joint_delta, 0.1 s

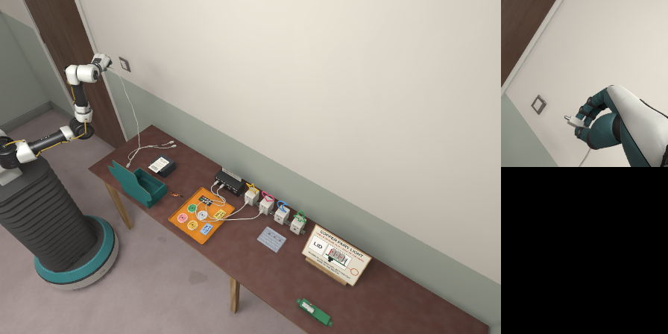R joints 84 14 88 47 -98 -3, 604 -203 695, 50 37 -79, 67 41 62, 6, tips 15 36 125, 24 58 126, 6 55 125, -10 43 56, -22 42 51. Torso joints 412. Base. Camera -165 -1634 1617, 55 35 -76, 58 -81 4

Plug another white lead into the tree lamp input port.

R574469397428573512494t503528488i497486494m500489494r500500500l501499501 B500500500
